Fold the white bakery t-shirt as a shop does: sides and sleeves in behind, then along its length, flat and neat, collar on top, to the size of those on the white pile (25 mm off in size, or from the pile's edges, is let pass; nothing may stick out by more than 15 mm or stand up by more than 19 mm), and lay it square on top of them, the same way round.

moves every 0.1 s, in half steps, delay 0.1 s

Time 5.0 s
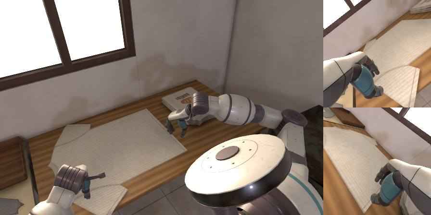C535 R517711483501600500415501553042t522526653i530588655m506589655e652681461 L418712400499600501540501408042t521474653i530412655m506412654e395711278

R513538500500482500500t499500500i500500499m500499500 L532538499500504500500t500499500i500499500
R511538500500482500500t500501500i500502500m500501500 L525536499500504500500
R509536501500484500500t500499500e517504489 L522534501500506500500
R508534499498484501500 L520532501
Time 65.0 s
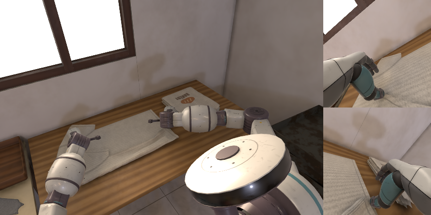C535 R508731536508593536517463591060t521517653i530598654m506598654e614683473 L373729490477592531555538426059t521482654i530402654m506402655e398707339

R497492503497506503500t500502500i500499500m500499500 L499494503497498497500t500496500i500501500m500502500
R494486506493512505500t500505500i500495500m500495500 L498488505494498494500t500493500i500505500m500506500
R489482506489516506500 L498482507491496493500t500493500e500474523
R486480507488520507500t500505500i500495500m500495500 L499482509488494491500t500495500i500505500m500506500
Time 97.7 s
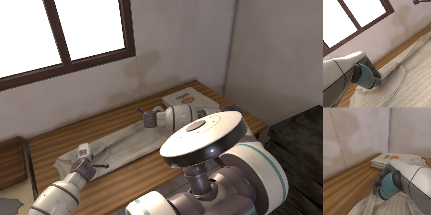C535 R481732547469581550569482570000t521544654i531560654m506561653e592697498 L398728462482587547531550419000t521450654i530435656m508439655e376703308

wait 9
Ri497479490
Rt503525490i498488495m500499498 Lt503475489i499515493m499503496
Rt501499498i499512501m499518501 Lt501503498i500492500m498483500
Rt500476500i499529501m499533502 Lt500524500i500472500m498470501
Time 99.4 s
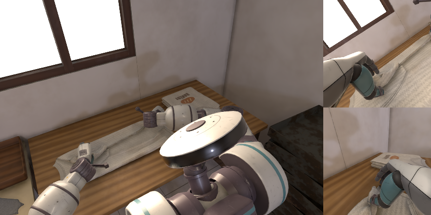C535 R481732547470581550569482570058t521517653i530596655m506594655e592697498 L398728463482587546531550419058t522483653i530406655m506401655e376703308

Rt500501500
hold
hold
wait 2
R500498500499498498500 L500498500499500498500e497488503
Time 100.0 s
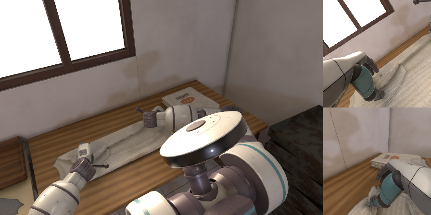C535 R481732547470581550569482570060t521518653i530598655m506598655e592697498 L398728463482587546531550419061t522483653i530402655m505402655e376703308

R502496499497498497500 L502496499497500497500e495486504
R503494501494498496500 L501492497493500498500e496490508
R503494501494498496500 L501492496493502498500
R503492501494498496500 L499490498492502496500
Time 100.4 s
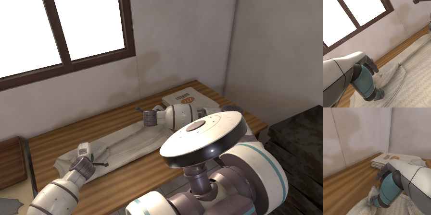C535 R481731547471583548567482572060t521518653i530598655m506598655e593696498 L398727462483588544532547418061t522483653i530402655m505402655e375701308

R502492499494498494500 L499490498492500496500
R503492501494498494500 L501490497493500498500
R503496501494498496500 L501494497493500498500
R500494500496494495500 L498492501492500496500
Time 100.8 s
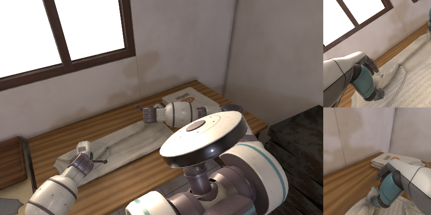C535 R482730547474586543565483574060t521518653i530598655m506598655e592694498 L398726461485591539533542415061t522483653i530402655m505402655e374699310

R500490500495490493500e508478504 L497488503488500496500
R502486499492486490500e510476503 L498484505485500493500
R502484499490484489500e511478502 L498482507482500492500
R499486498487480488500 L495480508478500493500
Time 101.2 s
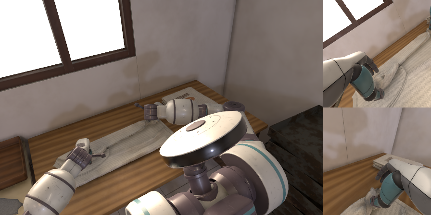C535 R482727547476590536556483581060t521518653i530598655m506598655e594690499 L398723462490595529535530411061t522483653i530402654m505402655e373697315

R500484500486478486500 L493480511476500492500
R501482502486476484500 L491482516475500490500
R501482502486476484500 L490482519473500491500
R498480501486476484500 L488484519473500491500
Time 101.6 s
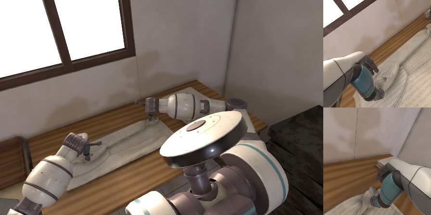C535 R483724546482596522539486591060t521518653i530598655m506598655e596685499 L396719464496599510536511407061t522483653i530402654m505402655e372694327

R498482501486476484500 L487486524473500491500
R496486501486476486500 L487490524473500491500
R496486501486476486500e497476503 L488492526476500492500
R498488501486478486500e497474503 L485494524478500493500
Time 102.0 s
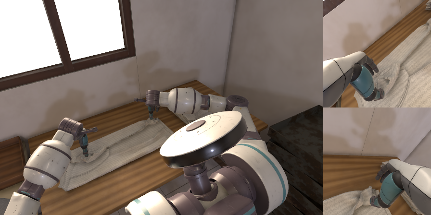C535 R482721546491599509521493597060t521518653i530598655m506598655e596680500 L393717468504599491536490407061t522483653i530402654m505402655e373692342

R498488501489480487500 L487494524480500492500
R498490501490484491500 L489496521483500494500
R496494501491488493500 L490500519485500495500
R498496501494492496500 L492500513490500497500
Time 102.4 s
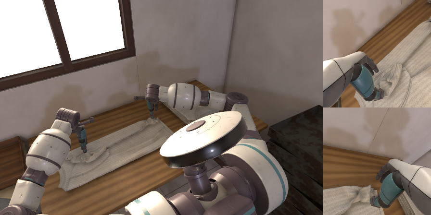C535 R482719546499600501508499600060t521518653i530598655m506598655e595677500 L391716472510597477535475410061t522483653i530402654m505402655e374691353

Le501492508
hold
R500498500
hold
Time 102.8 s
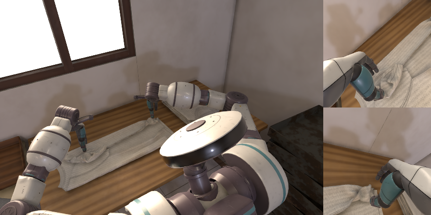C535 R482719546500600500507500600060t521518653i530598655m506598655e595677500 L390716473510597476535474410061t522483653i530402654m505402655e374690355

R492500503504504499500 L499502503
R485500501506510498500 L499504504498498501500
R479500501507516495500 L498506507
R475500503509518495500 L496506508497498499500
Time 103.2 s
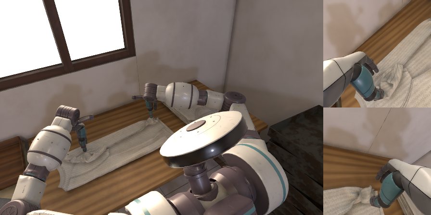C535 R480718546501600503514497599060t521518653i530598655m506598655e590677501 L390717474510596475536473410061t522483653i530402654m505402655e375690356

R474504503511520494500 L496508508497496499500
R473506501513524495500 L498510507497496499500
R473510501515526495500 L498512507497498499500
R475512503514526493500e434498499 L498514507497498499500
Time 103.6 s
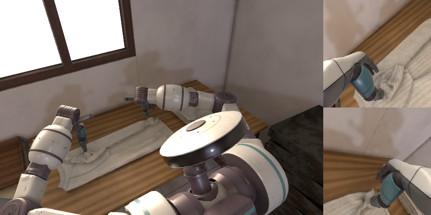C535 R474719547506599512530487594060t521518653i530598655m506598655e577677501 L390719475512596473537471412061t522483653i530402654m505402655e375690358

R477518502514526493500e437498497 L498516505497496499500
R479520501514526493500e437494495 L498518505497496499500
R484522502512526493500e440486494 L499520503497496499500
R487522500513524495500e447478494 L501520502497496499500
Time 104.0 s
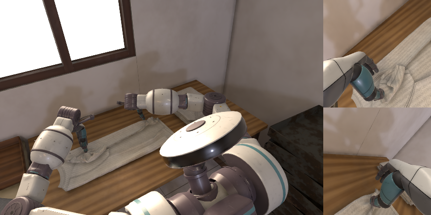C535 R470724548514597519547476585060t521518653i530598655m506598655e564676500 L389723476513595472539469414061t522483653i530402654m505402655e376692360

R492524501513522495500e453482494 L500520500497496499500
R494524500511520494500e457478492 L500520500497498499500
R496522499507518495500e457470492 L500520500497498499500
R497520499508514497500e466470493 L502516499
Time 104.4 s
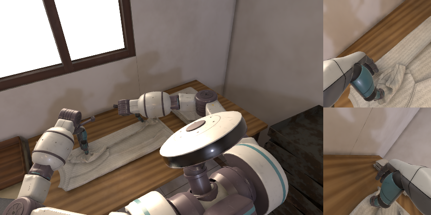C535 R469729548521595525559468574060t521518653i530598655m506598655e554670499 L389727476515594470541466415061t522483653i530402654m505402655e376693360

R506512500506508498500e486476497 L507510489
R519504499502504499500e509478501 L513502478
R525498497e518480504 L517498470
R525500497e518482504 L516498469498500501500
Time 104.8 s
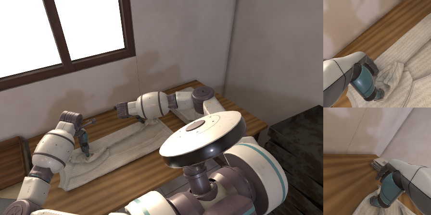C535 R472730548522594526562466571060t521518653i530598655m506598655e554666499 L392728472515594470541466415061t522483653i530402654m505402655e376694356

R523500500e520480503 L515500471
R522500501e516480503 L515500471
R523502498e516484503 L516500469
R523500498e518480502 L517498470
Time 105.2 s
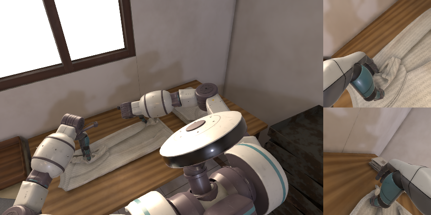C535 R477731548522594526561466571060t521518653i530598655m506598655e558662499 L395728466515594469541466416061t522483653i530402654m505402655e374694351

R523498500e520478501 L515500471
R523500498e515478501 L515500471
R523500500e515480501 L517500470
R523500500e515482501 L516500469
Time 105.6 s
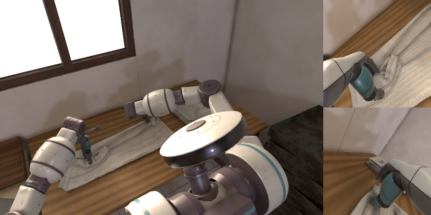C535 R482731548522594526561466571060t521518653i530598655m506598655e562657500 L399728459515594469541466416061t522483653i530401654m505402655e373694346

R523500500e517480500 L515500471
R523500498e515476499 L515500471
R523502498e515478499 L515500471i500501500
R523500500e515480499 L515498471
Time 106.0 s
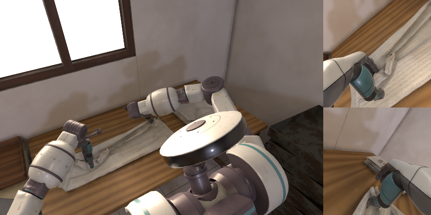C535 R487731548522594526561466571060t521518653i530598655m506598655e566652500 L402728453515594470541466415061t522483653i530401654m505402655e373694340

R516500498e513488500 L511500479
Re502492499
Li501501500
hold
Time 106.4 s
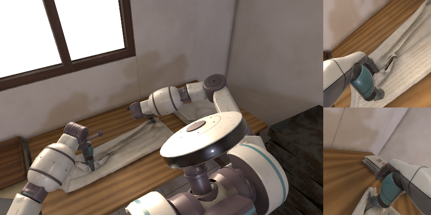C535 R490731547522594526562466571060t521518653i530598655m506598655e567650499 L404728450515594469541466416061t522483653i530401655m505402655e372694338

hold
hold
Li499501500
hold
